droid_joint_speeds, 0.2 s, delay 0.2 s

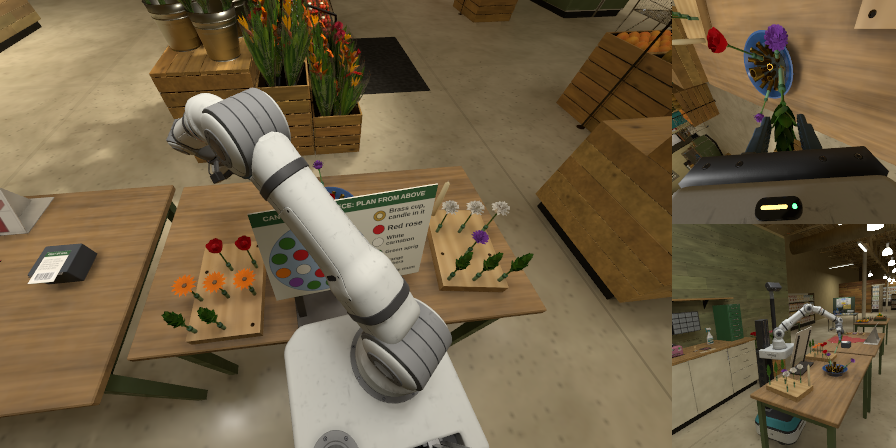R joints -33 49 73 -36 74 46, 647 234 267, 16 -57 -80, 1 81 -58, 37. Torso joints 608. Base. Head -14 54. Camera -5 133 830, 57 -14 -81, -24 -97 0

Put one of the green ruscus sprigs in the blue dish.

[0.18, 0.40, -0.37, -0.12, -0.06, -0.12, 0.69, 0.000, 0.000, 0.000, 0.00, 0.00, 0.00]
